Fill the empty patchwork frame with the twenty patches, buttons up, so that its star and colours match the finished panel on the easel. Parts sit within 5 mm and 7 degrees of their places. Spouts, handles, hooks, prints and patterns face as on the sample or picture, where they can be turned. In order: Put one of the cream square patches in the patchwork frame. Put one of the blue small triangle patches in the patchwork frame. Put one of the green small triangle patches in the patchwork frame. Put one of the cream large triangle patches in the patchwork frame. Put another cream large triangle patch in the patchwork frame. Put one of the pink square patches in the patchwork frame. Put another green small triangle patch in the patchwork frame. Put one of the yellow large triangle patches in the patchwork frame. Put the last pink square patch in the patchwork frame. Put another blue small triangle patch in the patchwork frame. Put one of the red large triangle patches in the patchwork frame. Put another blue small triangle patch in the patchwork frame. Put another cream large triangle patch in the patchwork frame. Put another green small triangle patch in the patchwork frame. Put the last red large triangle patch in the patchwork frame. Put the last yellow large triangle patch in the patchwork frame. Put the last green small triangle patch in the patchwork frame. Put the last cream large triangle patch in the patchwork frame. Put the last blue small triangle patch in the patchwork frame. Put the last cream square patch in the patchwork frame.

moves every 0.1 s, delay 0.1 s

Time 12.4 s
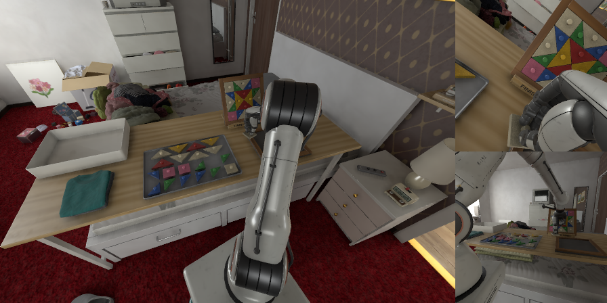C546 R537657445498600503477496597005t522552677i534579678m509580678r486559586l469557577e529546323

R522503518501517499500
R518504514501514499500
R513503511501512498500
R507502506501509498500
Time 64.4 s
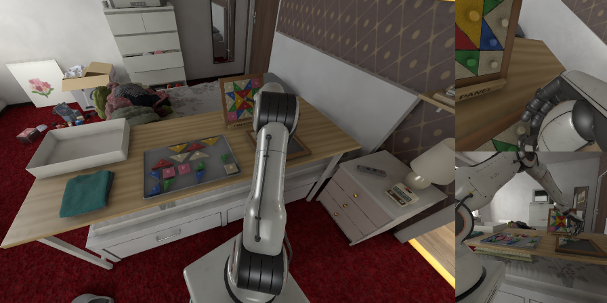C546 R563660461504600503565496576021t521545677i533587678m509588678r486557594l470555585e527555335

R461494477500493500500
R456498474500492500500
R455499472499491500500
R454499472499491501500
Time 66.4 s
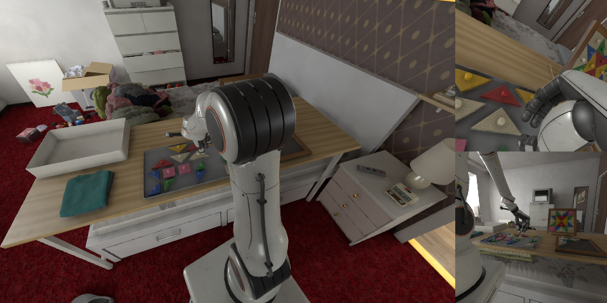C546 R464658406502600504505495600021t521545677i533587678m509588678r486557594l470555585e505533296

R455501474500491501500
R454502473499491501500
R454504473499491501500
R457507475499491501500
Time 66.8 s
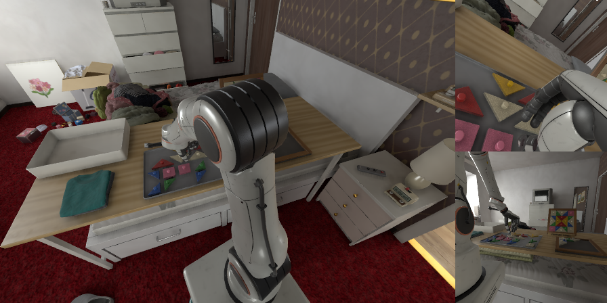C546 R444659395501600505492495600021t521545677i533587678m509588678r486557594l470555585e501533294

R460509477499491501500
R469509482499492501500
R477508486500494501500
R487505492500496501500
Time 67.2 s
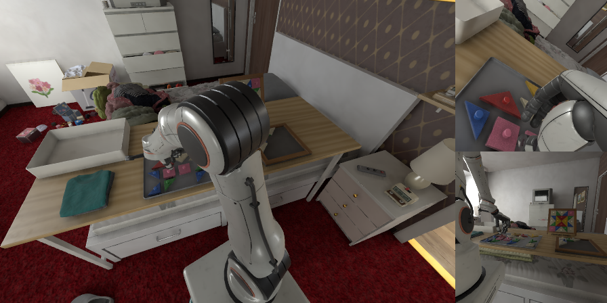C546 R428662386500600505480496598021t521545677i533587678m509588678r486557594l470555585e496534295

R494503496499497501500
hold
hold
hold
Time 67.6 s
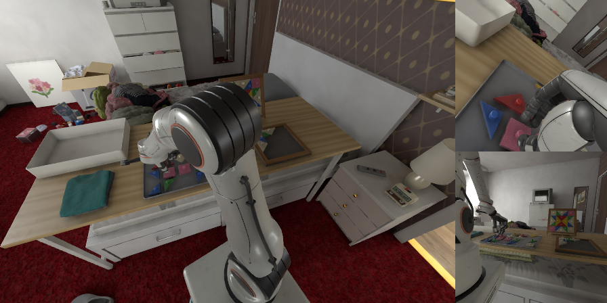C546 R425664385500600504477496597021t521545677i533587678m509588678r486557594l470555585e495535295

hold
hold
R502500500
hold
R502500500
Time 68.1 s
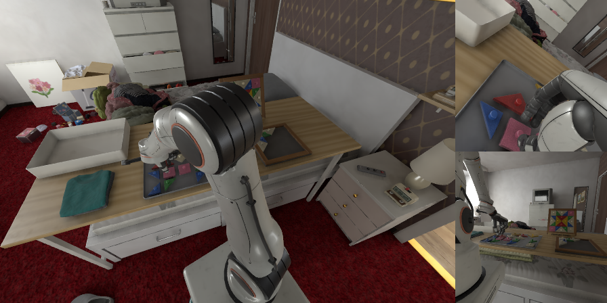C546 R425664385499600504477496597021t521545677i533587678m509588678r486557594l470555585e495535295

hold
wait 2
R501503499
R502508499t500502500i500498500m500498500
R502512499t500504499m499498499r500500499l500500499
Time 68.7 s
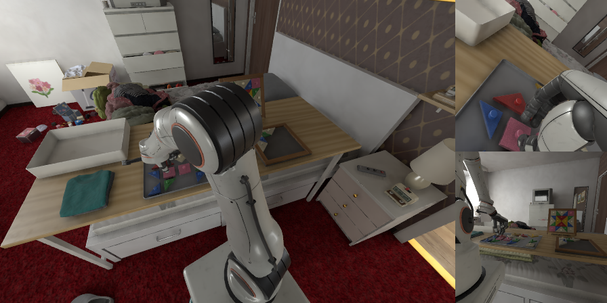C546 R426665385499600504477496597021t521545677i533587678m509588678r486557594l470555585e495535296

R501513500t500502500m500498500r500500501l501500500
R501510500m500499500r500500501l501500500
R501505500r500500501
R501501499
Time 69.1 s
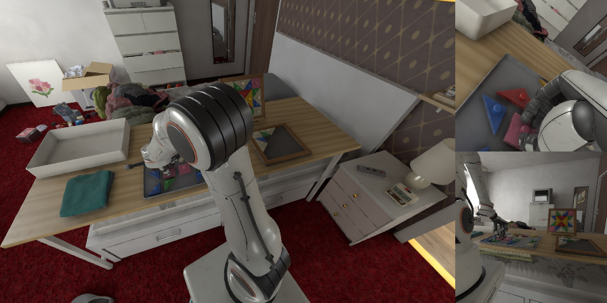C546 R426670385499600504477496597017t521547677i533586678m509586678r486557594l470555585e493536298

R501500499
hold
Rt500502500i500497500m500497500
Rt500505500i500495500m500495500
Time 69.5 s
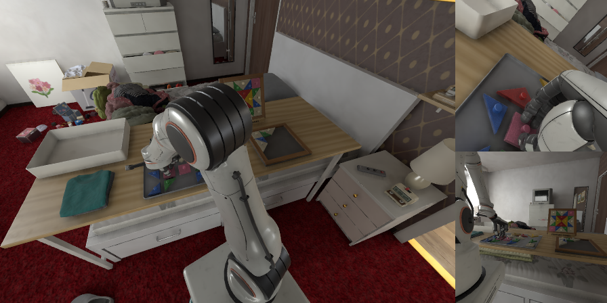C546 R426671385499600504477496597016t521548677i533585678m509585678r486557594l470555585e493536298

Ri500495500m500495500
Rt500505500i500495500m500495500
Rt500505500i500494500m500495500
Rt500501500i500499500m500499500
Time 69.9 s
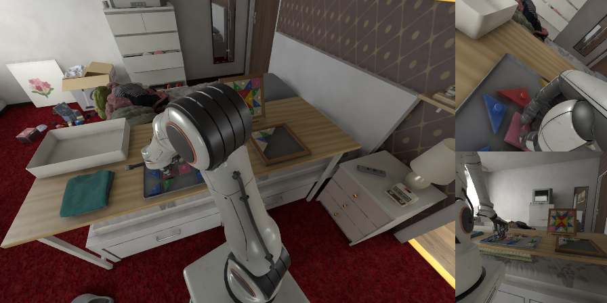C546 R426671385499600504477496597007t521552677i534580679m509580679r486557594l470555585e493536298

Rt500504499i499498499m500498499r500500498l500500499
Rt501507497i499498498m499498498r500500496l500500496
Rr500500496l501500496
Rt501508498i500495499m500496499r500500496l501501496
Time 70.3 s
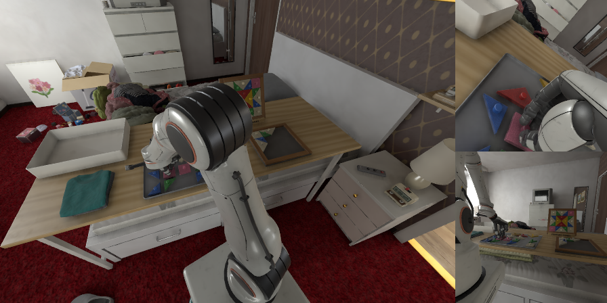C546 R426671385499600504477496597005t521553676i534580678m509579678r486557591l470555581e493536298

Rm500496499r500500496l501501496
Rr500500496
Rr500501496l500501497
Rt500506498r500501496l500501497
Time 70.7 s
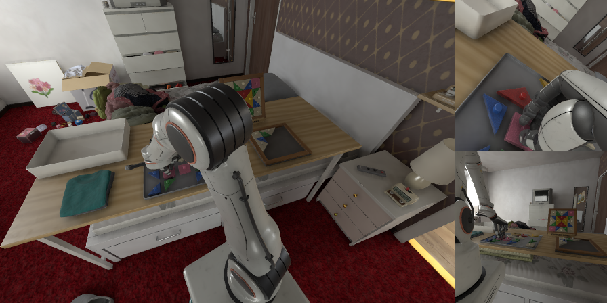C546 R426671385499600504477496597004t522553677i534579679m509579678r486557586l470557577e493536298

R501495500
R501490500r499502498l500501499
R503480500t501505499i499497499m500498499
R507473501501502500500r499501500l500500501
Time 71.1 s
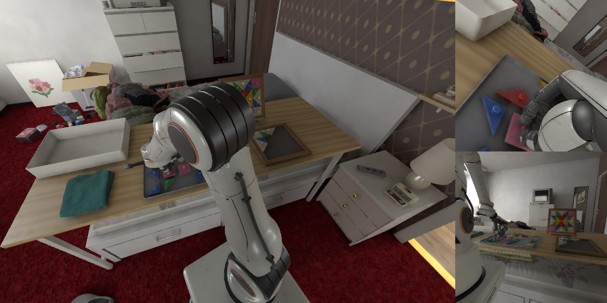C546 R426666385499600504477496597004t521553677i534579679m509579678r486559583l469558575e495535296

R515472502500505500500r500500501
R524477504500508500500
R535485508500511500500r500500501l501499501
R544493509500514500500
